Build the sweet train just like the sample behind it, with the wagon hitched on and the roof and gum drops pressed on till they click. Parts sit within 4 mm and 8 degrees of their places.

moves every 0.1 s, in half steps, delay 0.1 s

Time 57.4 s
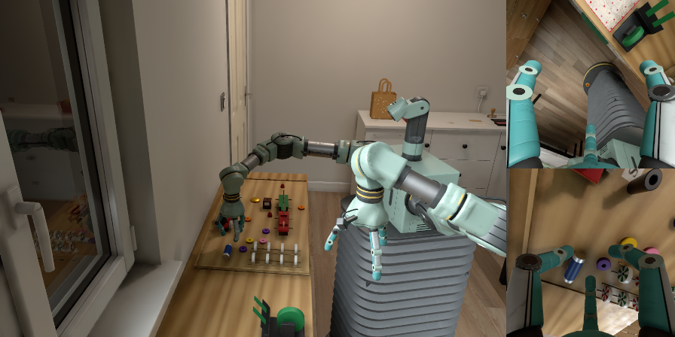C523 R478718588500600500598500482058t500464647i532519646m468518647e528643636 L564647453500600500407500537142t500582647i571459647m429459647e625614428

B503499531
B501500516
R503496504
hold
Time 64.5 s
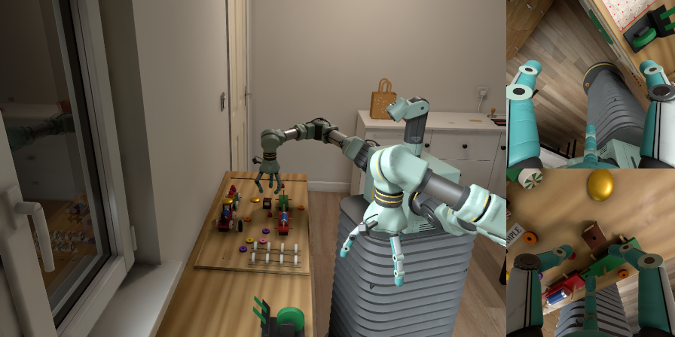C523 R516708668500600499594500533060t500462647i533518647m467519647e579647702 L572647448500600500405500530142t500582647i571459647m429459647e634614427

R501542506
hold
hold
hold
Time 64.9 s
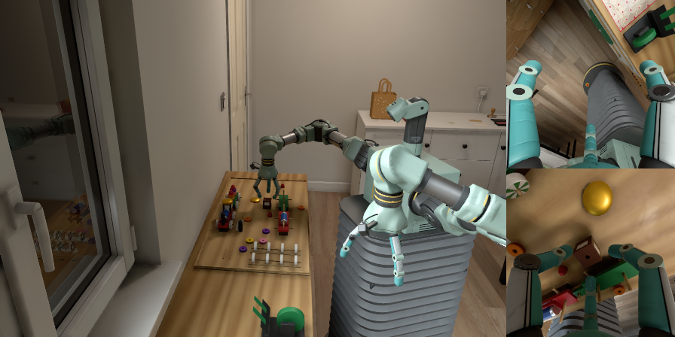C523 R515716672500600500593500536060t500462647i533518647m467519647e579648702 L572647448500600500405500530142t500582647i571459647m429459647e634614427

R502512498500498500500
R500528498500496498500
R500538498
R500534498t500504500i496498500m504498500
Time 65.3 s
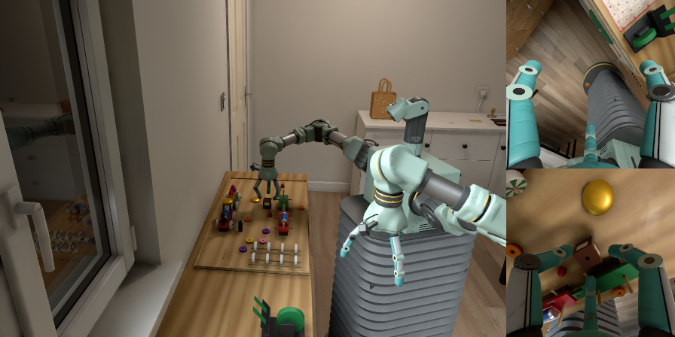C523 R515718672500600500593500537060t500462647i533518647m467519647e579648702 L572647448500600500405500530142t500582647i571459647m429459647e634614427

R502522500t500512500i489494500m511494500
Rt500512500i489494500m511494500
Rt500509500
Rt500503499i496498498m505496498
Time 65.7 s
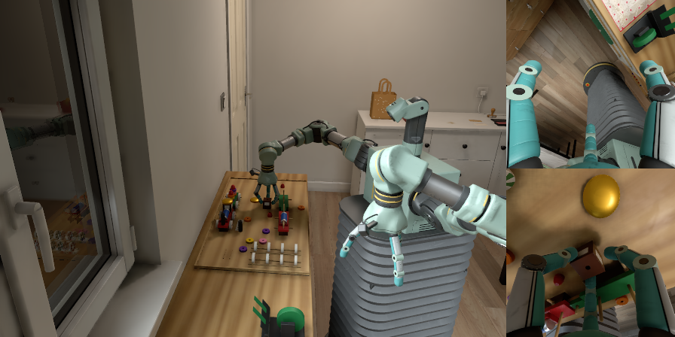C523 R515723672501600500593499538042t500471647i525514647m474515647e577649701 L572647448500600500405500530142t500582647i571459647m429459647e634614427

Rt500507497i493496496m509492495
R502494498t500510495i490494494m513489493
R505470495
R510440483i493497498m511490495
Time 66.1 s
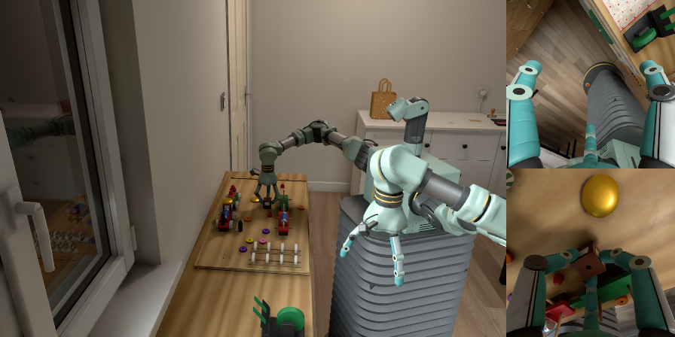C523 R515723672501600500593499537035t500472646i519510644m477515646e578649701 L572647448500600500405500530142t500582647i571459647m429459647e634614427

R526418451500496502500t500509497i495498499m509491496
R545412417t500510496i494497498m510490495
R555412396500494500500
R558414390500494500500m510489494
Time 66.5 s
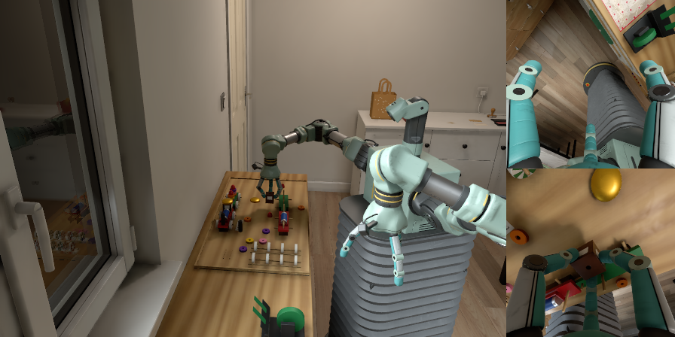C523 R519711664500600500592500539035t500472646i519511644m477515646e579648702 L572647448500600500405500530142t500582647i571459647m429459647e634614427

R558418388500494500500
R555430396500494500500
R542474425500496498500
R523520461
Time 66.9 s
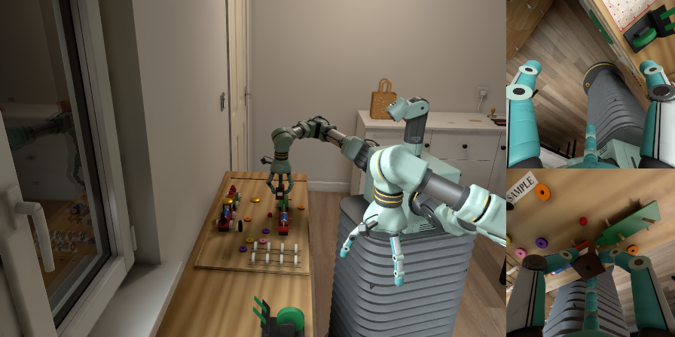C523 R529697645499600500591501542035t500472646i519511644m477515646e574643699 L572647448500600500405500530142t500582647i571459647m429459647e634614427

R512536485m510488495
hold
R502504500
hold
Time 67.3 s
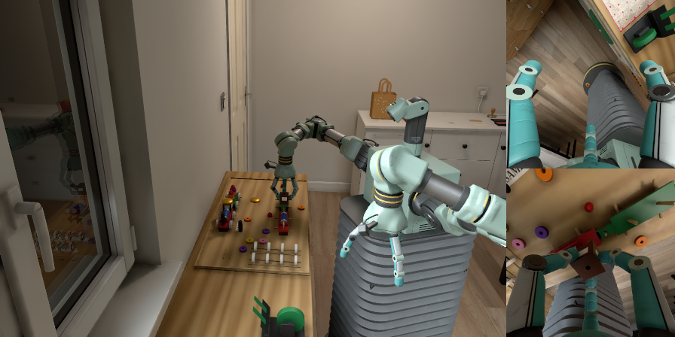C523 R532701639500600501590500543035t500472646i518510644m476514646e571643698 L572647448500600500405500530142t500582647i571459647m429459647e634614427

hold
R502506500
R502516500500502500500
R502534500
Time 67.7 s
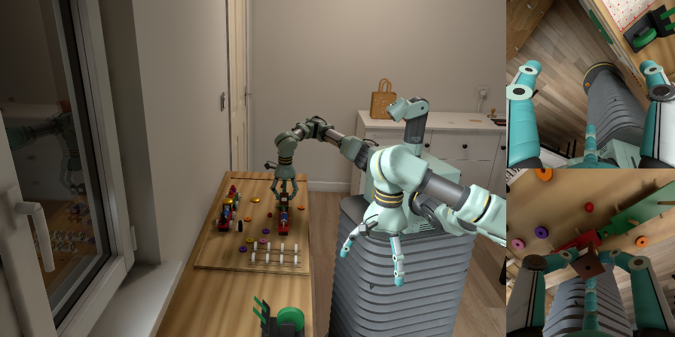C523 R532702639500600500590500543035t500472646i518510644m476514646e571643698 L572647448500600500405500530142t500582647i571459647m429459647e634614427

R502546500m509488495
R502556500
R502556500t500508497i496497498m508492496
R502540500t500503499i499499499m503497499
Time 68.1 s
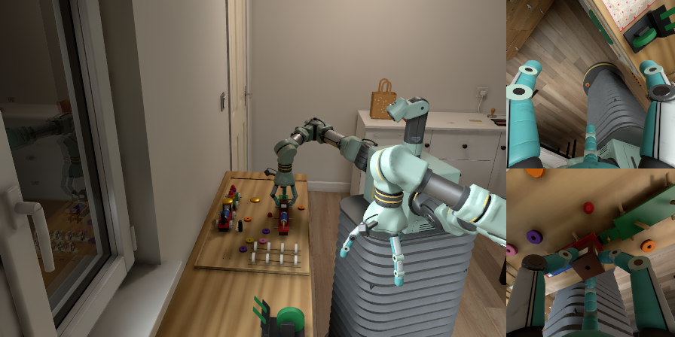C523 R532712639501600500591499542036t500471646i518510644m476514646e570646698 L572647448500600500405500530142t500582647i571459647m429459647e634614427

R502520500t500499500i501500500m500501500
Rt500498500i502501500m498501500
Rt500497500i503502500m497501500
Rt500496500i504502500m496502500
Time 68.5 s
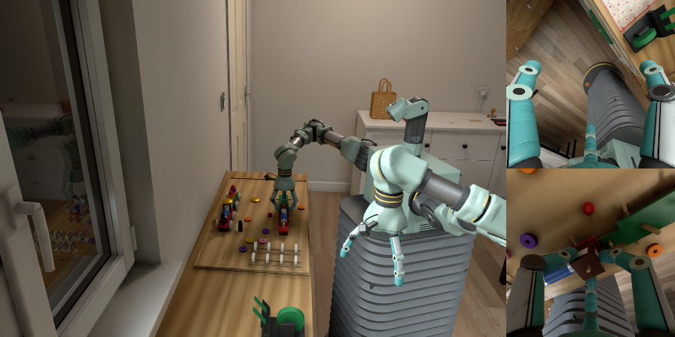C523 R532715639500600500591499542039t500469646i519511644m474516646e570646698 L572647448500600500405500530142t500582647i571459647m429459647e634614427

Rt500492500i511506501m493504500
Rt500495500i510506502m495503500
Ri509505502
Rt500499500
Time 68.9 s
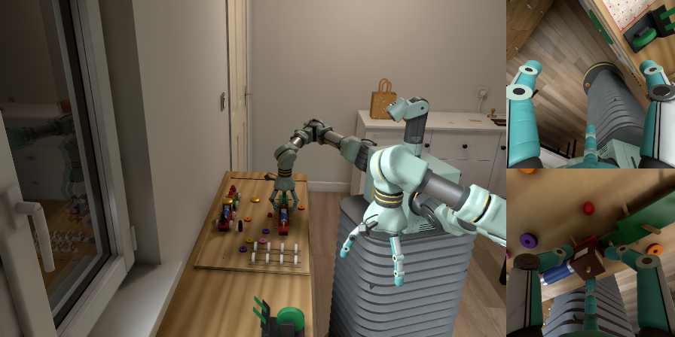C523 R532715639500600500591499542056t500463646i529517646m468519646e570646698 L572647448500600500405500530142t500582647i571459647m429459647e634614427

R502474500m499500500e500490500
R502444502t500501500m500499500e502478498
R487436523t500501500e511484505
R467452554500502500500e523494511
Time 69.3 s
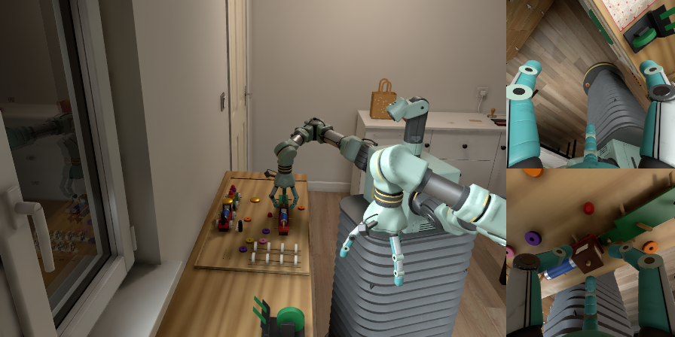C523 R532709640500600500591500542059t500463646i532518646m468518646e571645698 L572647448500600500405500530142t500582647i571459647m429459647e634614427

R445488588500504500500
R432522610
R425544620500504500500
R422552623
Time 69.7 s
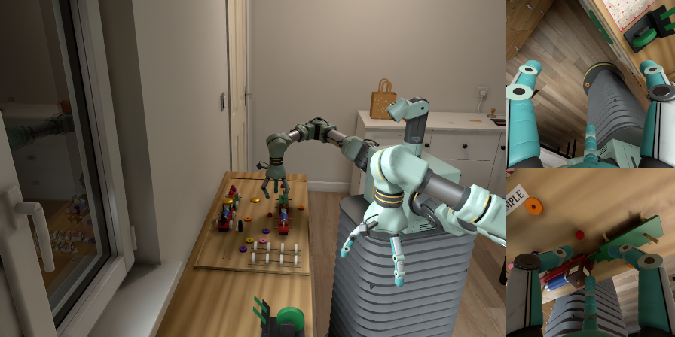C523 R522708655500600500591500541058t500463646i532518646m468518646e575645700 L572647448500600500405500530142t500582647i571459647m429459647e634614427

R422552623500504502500
R422554623502504502500
R430548610
R442538592502502502500
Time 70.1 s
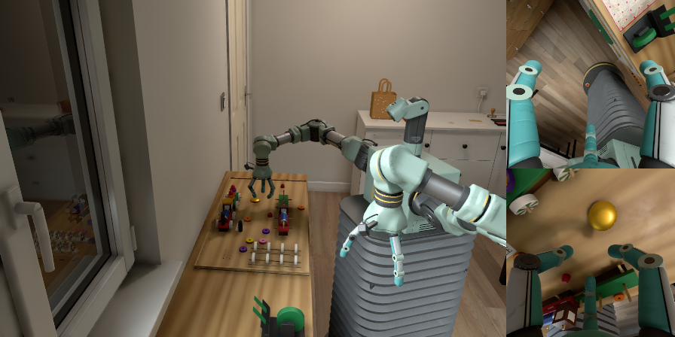C523 R507718677501600499592500538058t500463646i532518646m468518646e574647700 L572647448500600500405500530142t500582647i571459647m429459647e634614427

R463524558
R482510528
hold
hold
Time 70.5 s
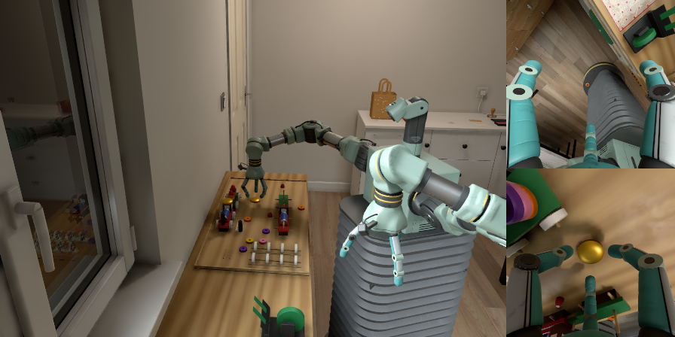C523 R501723687500600499593500538058t500463646i532518646m468518646e569648697 L572647448500600500405500530142t500582647i571459647m429459647e634614427

hold
R502522498
R502544498502502500500t500503500i497498500m503499500
R502544498t500504500i496498500m504498500
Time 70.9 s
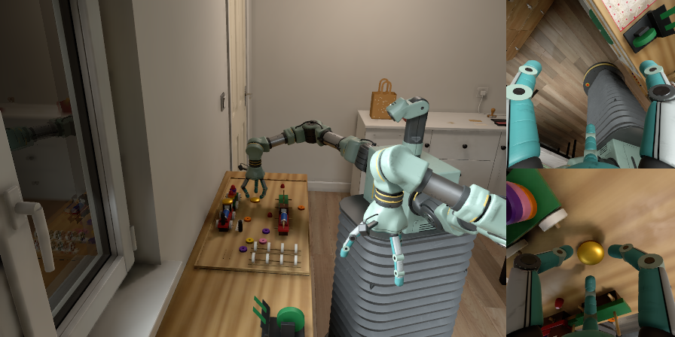C523 R501725687500600500593500538058t500463646i532518646m468518646e569648697 L572647448500600500405500530142t500582647i571459647m429459647e634614427

R502522498t500504500i496498500m504498500
R502504498t500504500i496498500m504498500
Rt500504500i496498500m504498500
Rt500504500i496498500
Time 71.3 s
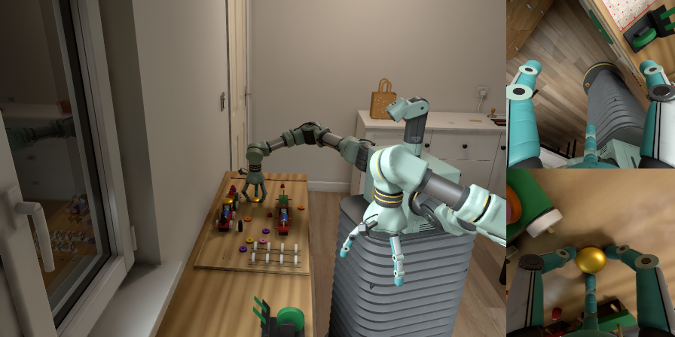C523 R501729687500600500593500537048t500468646i528516646m472516646e568649696 L572647448500600500405500530142t500582647i571459647m429459647e634614427

Rm504498500
Ri496498499m504498499
Rt500505498i491495497m508495497
Rt500509497i487492495m511493496
R502494500i488492495m510494496
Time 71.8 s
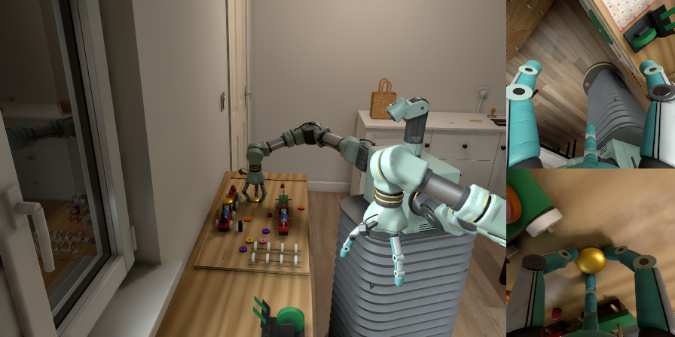C523 R501729687500600501593500537043t500471646i526515646m474515646e568649696 L572647448500600500405500530142t500582647i571459647m429459647e634614427

R502472498m510495497
R505446493i490493496
R520428468
R540426440i490493496m509496497
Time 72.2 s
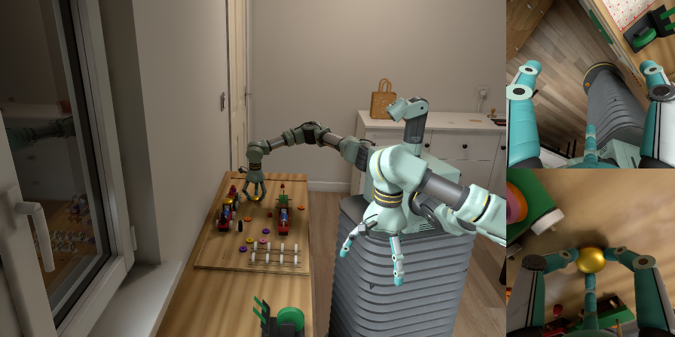C523 R501726687500600501593500537041t500471646i525515646m475514646e569648697 L572647448500600500405500530142t500582647i571459647m429459647e634614427

R557436414500502500500
R567446398
R570452390
R572454388498502498500e506488501
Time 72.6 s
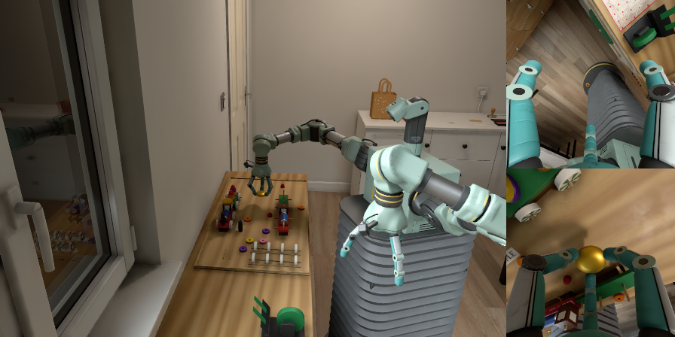C523 R509714673499600501593500536041t500471646i525514646m475514646e575647700 L572647448500600500405500530142t500582647i571459647m429459647e634614427

R572454388e495482495
R572454388498502498500
R572456390500502500500
R567462398
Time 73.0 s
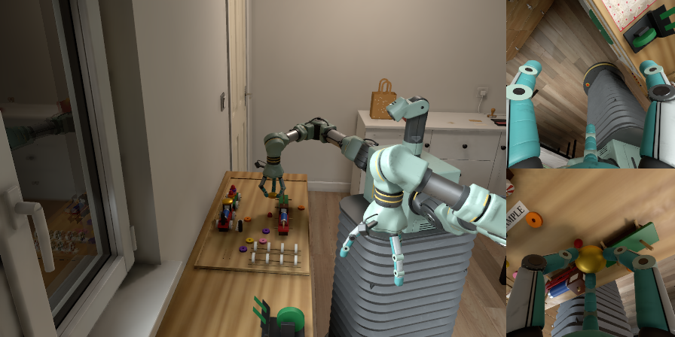C523 R522706653500600501594500535041t500471646i525514646m475514646e575645700 L572647448500600500405500530142t500582647i571459647m429459647e634614427

R550492426498502500500i490492496
R530524457498502498500
R512530483
hold
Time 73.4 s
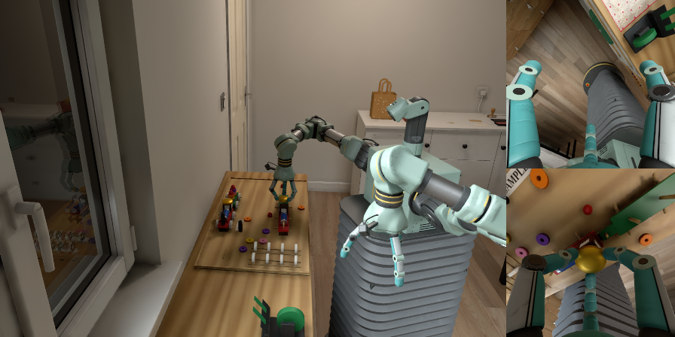C523 R531704639499600501594500534041t500471646i525514646m475514646e570643697 L572647448500600500405500530142t500582647i571459647m429459647e634614427

R502504500
hold
hold
R502508502
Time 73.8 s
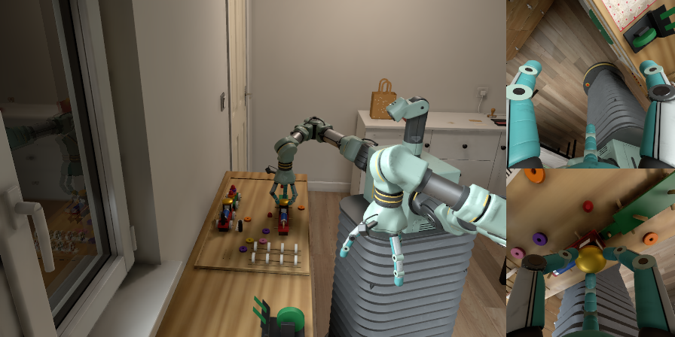C523 R532707638500600500594500534041t500471646i525514646m475514646e570644697 L572647448500600500405500530142t500582647i571459647m429459647e634614427

R501516504t500506498i492494497m507497498
R503516504t500502499i497498499m502499499
Rt500499500i501500500m499500500
R502500500t500498500i502501500m498501500
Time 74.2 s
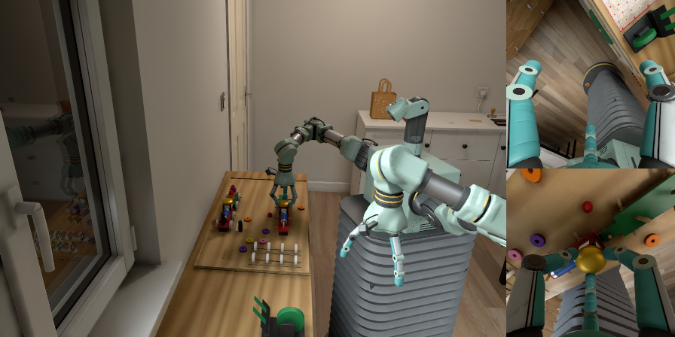C523 R532709638500600500594500534042t500471646i526514646m475514646e570644697 L572647448500600500405500530142t500582647i571459647m429459647e634614427

Rt500497500i503502500m497502500
Ri502501500
hold
Rt500499500i501501500
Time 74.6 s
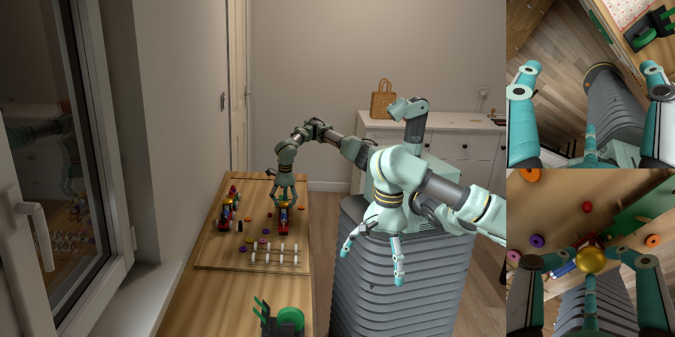C523 R532709638500600500594500534049t500467646i528516646m472516646e570644697 L572647448500600500405500530142t500582647i571459647m429459647e634614427

R502496500t500499500m499501500
R502492500t500499500i501501500
R502486500
R502486500
R502488500
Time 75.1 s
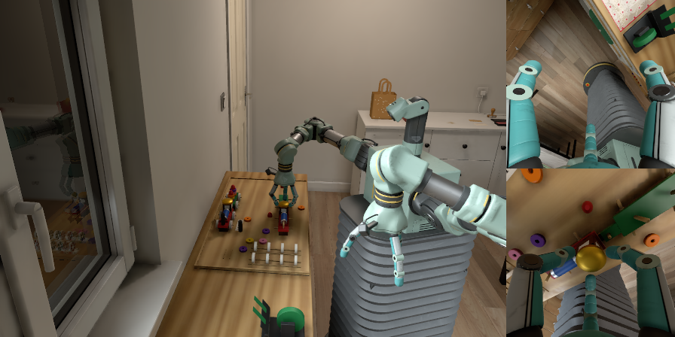C523 R532708638500600500594500534052t500466646i529517646m471517646e570644697 L572647448500600500405500530142t500582647i571459647m429459647e634614427

R502492500
hold
hold
Rt500503500i497498500m503498500
Rt500504500i496498500m508496500
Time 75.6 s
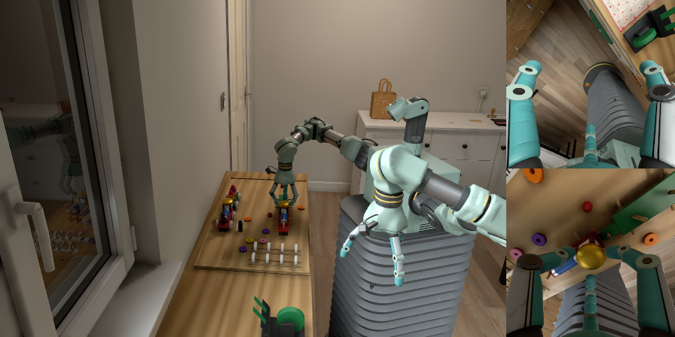C523 R532707638500600500594500534051t500467646i529516646m471517646e570644697 L572647448500600500405500530142t500582647i571459647m429459647e634614427

Rm503498500
Rt500504500i496498500m503498500
Rt500504500i496498500m503498500
Rt500504500i496498500
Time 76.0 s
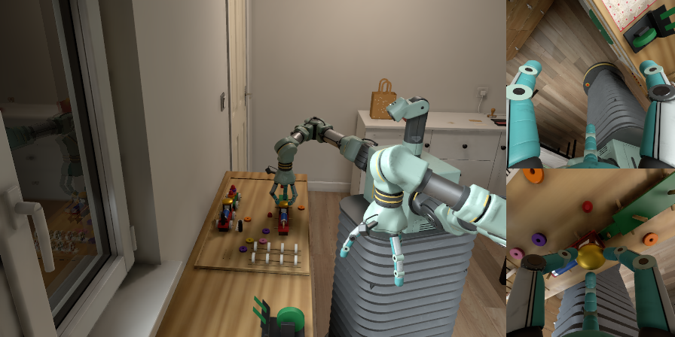C523 R532707638500600500594500534041t500471646i525514646m476514646e570644697 L572647448500600500405500530142t500582647i571459647m429459647e634614427

Rt500501500i498499500m502499500
Rt500504499i494496498m506497498
Rt500501500i498499500m501499500
Rt500504499i494497498m505497498
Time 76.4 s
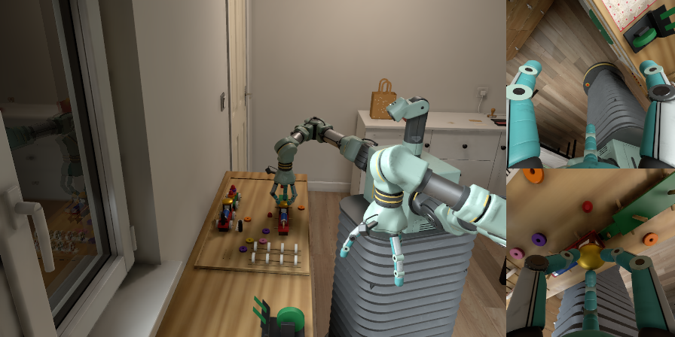C523 R532707638500600500594500534031t500475646i520512646m480512645e570644697 L572647448500600500405500530142t500582647i571459647m429459647e634614427

Rt500499500i500500501m500500501
R502504500t500499501i503502501m498501501
R502512500m497502501
R502520500i503502501m497502501
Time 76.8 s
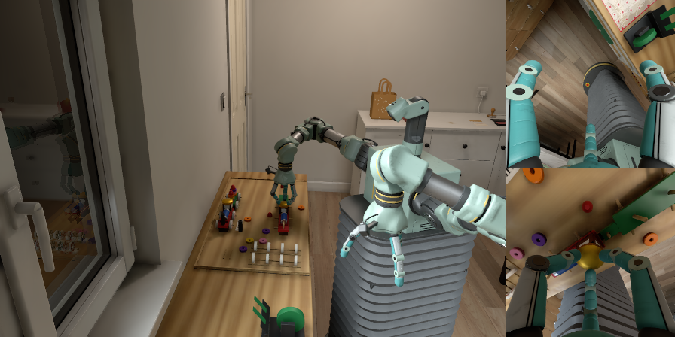C523 R532707638500600500594500534032t500475646i521512646m480511646e570644697 L572647448500600500405500530142t500582647i571459647m429459647e634614427

R502526502i502501501
R502532502m498501502
R502536502t500503499i498499500m501499500
R501536504t500506498i493497499m504497499
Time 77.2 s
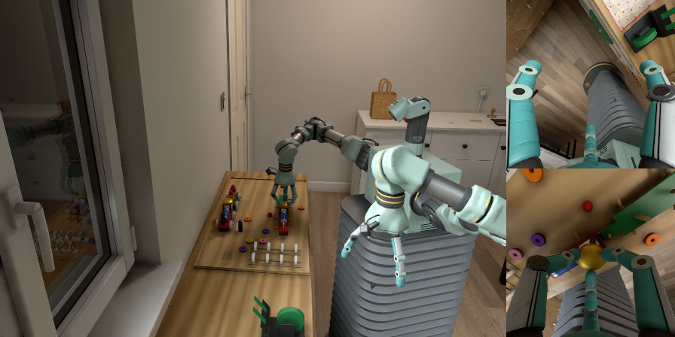C523 R532708638500600501594500534034t500475646i524513645m480512644e569644697 L573647447500600500405500530142t500582647i571459647m429459647e634614427

hold
hold
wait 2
R501520504
R501508504t500503499i493496500
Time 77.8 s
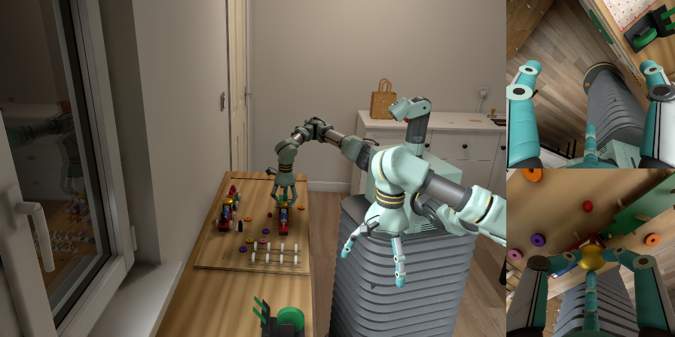C523 R532708638500600501594500534033t500477645i523513644m480513644e569644697 L573647447500600500405500530142t500582647i571459647m429459647e634614427

R501500504t500501500i495497501m502498501
R501494504t500495501i501500501m497501502
R504494502t500489501i507503501m492504502
Rt500489501i509504501m491504501
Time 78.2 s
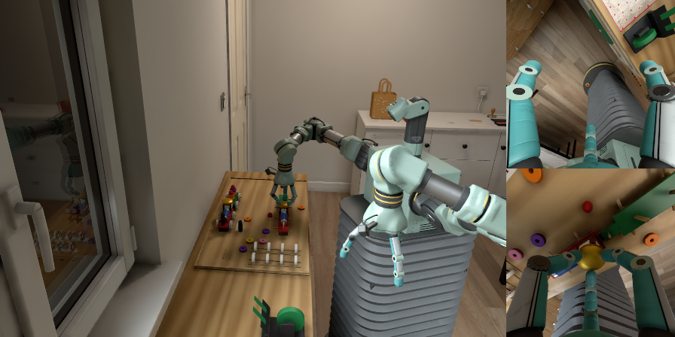C523 R532708638501600501594499534033t500477646i522513646m479513645e569644697 L572647448500600500405500530142t500582647i571459647m429459647e634614427

Ri506504501
Rm497501500
hold
hold
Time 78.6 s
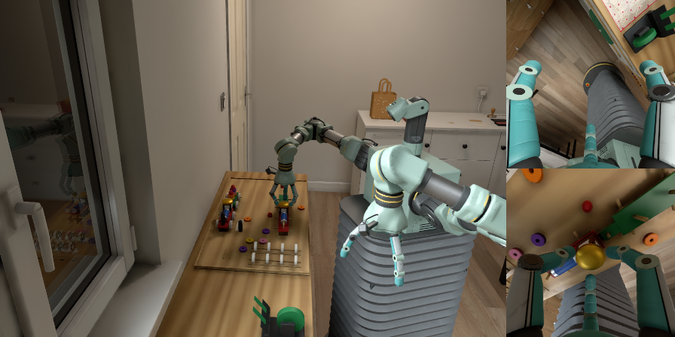C523 R532707638500600500594500534052t500466647i529517647m470517647e570644697 L572647448500600500405500530142t500582647i571459647m429459647e634614427

R500504500
R502510500
R502514500
R502514500
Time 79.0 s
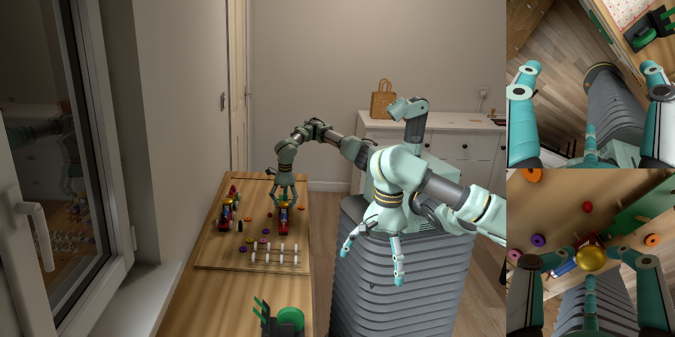C523 R532709638500600500594500534052t500466647i529517647m470517647e570645697 L572647448500600500405500530142t500582647i571459647m429459647e634614427

hold
hold
hold
Rt500505500i496497500m504498500
Ri495497500
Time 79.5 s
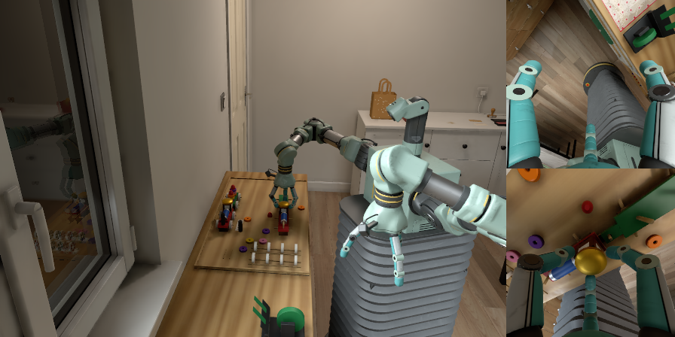C523 R532710638500600500594500534052t500466647i529517647m470517647e570645697 L572647448500600500405500530142t500582647i571459647m429459647e634614427

Rt500505500m504498500
Rt500502499i497498499m503499499
Rt500506498i492495497m507496498
Rt500509497i488493495m512493496
Rt500509497i487493495m512493496
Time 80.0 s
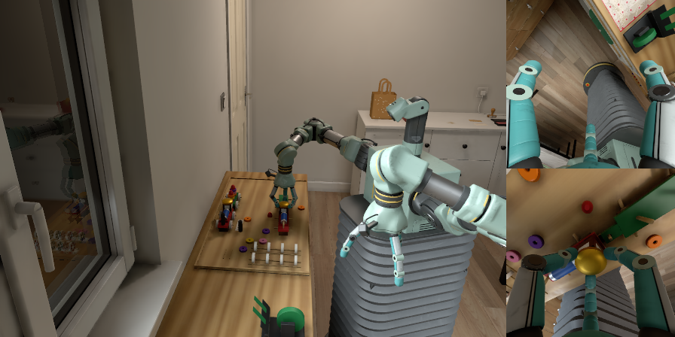C523 R532711638500600500594500534043t500471646i525515647m474515646e570645697 L572647448500600500405500530142t500582647i571459647m429459647e634614427

Rt500509497i488493495
R502496500
R502492500
R502488500
hold
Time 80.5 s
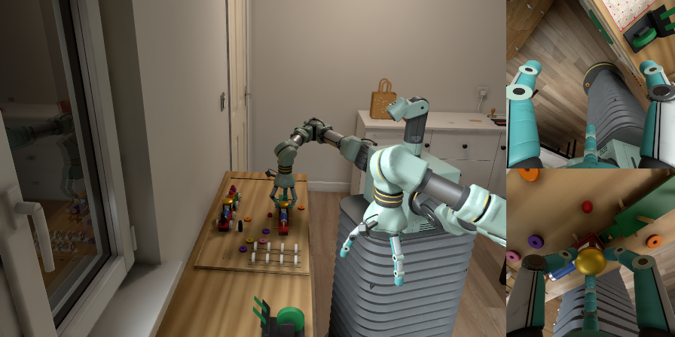C523 R532710638500600500594500534042t500471646i525515646m475514646e570645697 L572647448500600500405500530142t500582647i571459647m429459647e634614427

hold
hold
R502500500
R502504500t500507498i492495497m509496497
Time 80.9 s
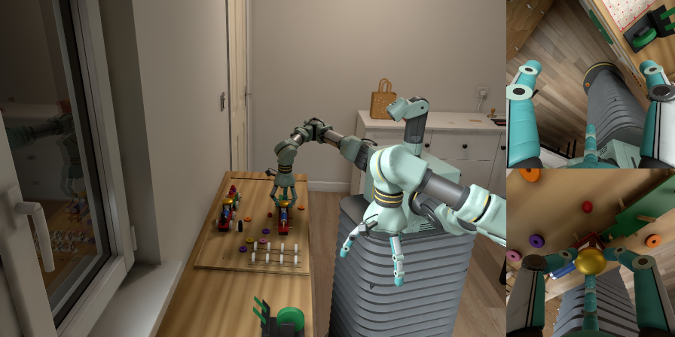C523 R532710638500600500594500534042t500471646i525514646m475514646e570645697 L572647448500600500405500530142t500582647i571459647m429459647e634614427

R502504500t500502499i497498499m503499499
Rt500499500i501500500m499500500
R502498500t500498500i501501500m498501500
Rt500497500i502502500m497501500
Rt500496500i503502500m496502500
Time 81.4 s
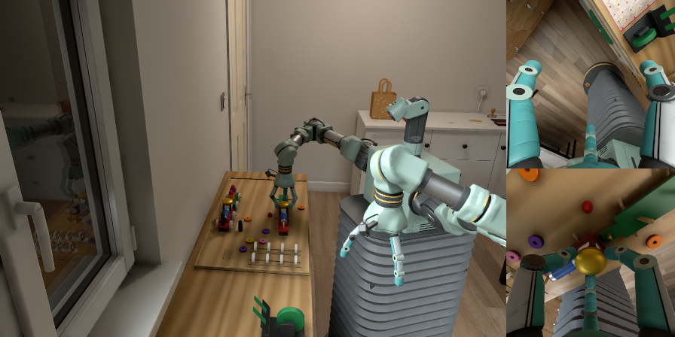C523 R532711638500600500594500534046t500469646i527516646m473515647e570645697 L572647448500600500405500530142t500582647i571459647m429459647e634614427

Rt500495500i505503500m495503500
Rt500496500
hold
hold
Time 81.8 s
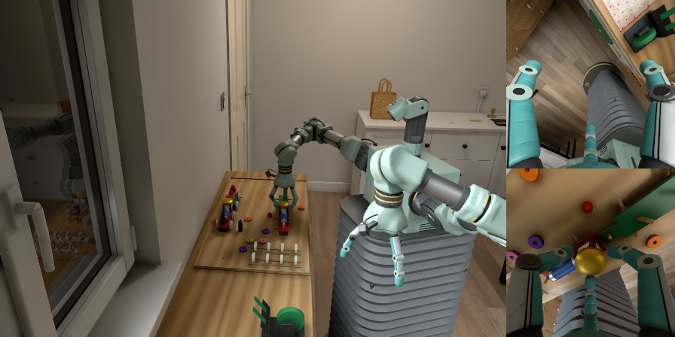C523 R532711638500600500594500534058t500463646i532519647m468518647e570645697 L572647448500600500405500530142t500582647i571459647m429459647e634614427

hold
R502496500
R502490500
R502468500
R496448498t500504500i497498500m504498500e495480495
R467450486500498500500t500512500i490494500m511494500e470466480
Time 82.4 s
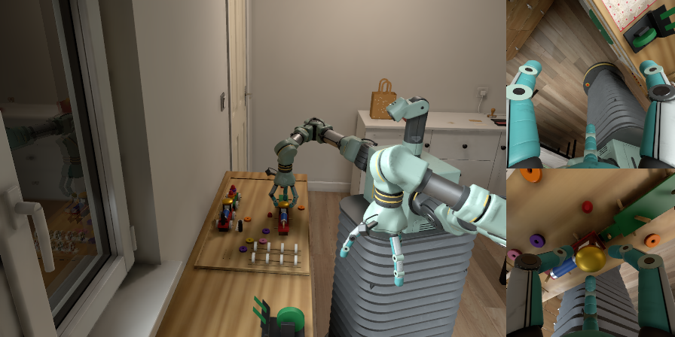C523 R532708638500600500594500534057t500464646i532519647m468518647e570645697 L572647448500600500405500530142t500582647i571459647m429459647e634614427

R433470470i490494500e438466460
R403498456500498500500t500501500i498499500m502499500e415470441
R388518448500498500500t500505499i494496498m507496498
R382530447t500501500i499499500m501499500
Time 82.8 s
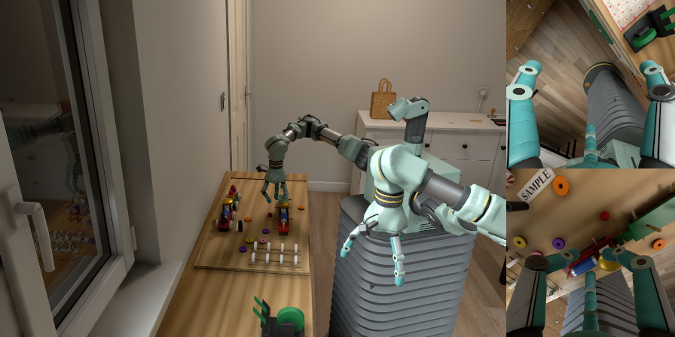C523 R519703633500600500594500535040t500472646i524514647m476514647e562639692 L572647448500600500405500530142t500582647i571459647m429459647e634614427

R382532447500498502500t500505499i494496498m506497498
R383532449500496502500t500507498i491495497m509495497
R387530450t500501500i499500500m501500500
R402526458t500503499i497498499m503498499
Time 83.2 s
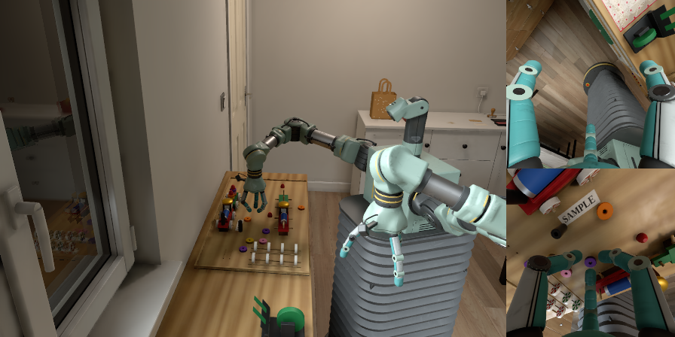C523 R498710623501600500593499537023t500479645i517510644m484509644e545638677 L572647448500600500405500530142t500582647i571459647m429459647e634614427

R424518466t500497501i504502502m496503502
R456510480t500498501
hold
Rm498501501
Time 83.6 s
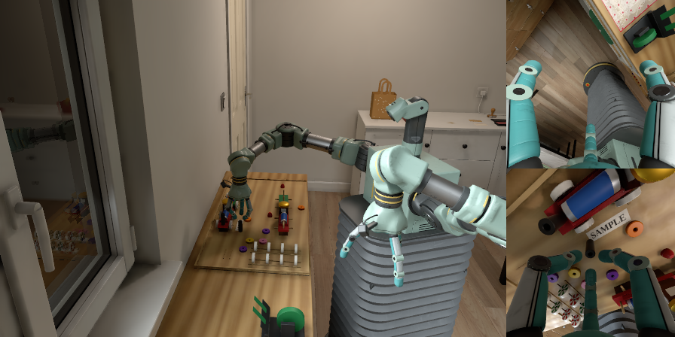C523 R485713617501600500593499537029t500477646i520511646m481511646e536640665 L572647448500600500405500530142t500582647i571459647m429459647e634614427

hold
hold
hold
hold
